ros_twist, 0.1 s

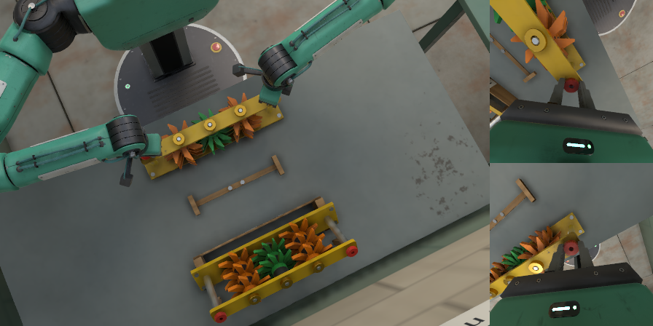R 402 -182 156, 1 0 -100, -39 -92 0, 27. L 400 187 158, 1 0 -100, -71 70 -1, 27. Base. Camera 712 -60 1367, -14 8 -99, 43 90 1

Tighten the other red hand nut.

right_twist: {linear: {x: 0.000, y: 0.005, z: 0.000}, angular: {x: -0.04, y: -0.04, z: -2.19}}
right_gripper: {position: 0.000}
left_twist: {linear: {x: -0.001, y: -0.001, z: 0.000}, angular: {x: 0.06, y: -0.03, z: -2.12}}
left_gripper: {position: 0.000}
cmd_vel: {linear: {x: 0.000, y: 0.000}, angular: {z: 0.00}}
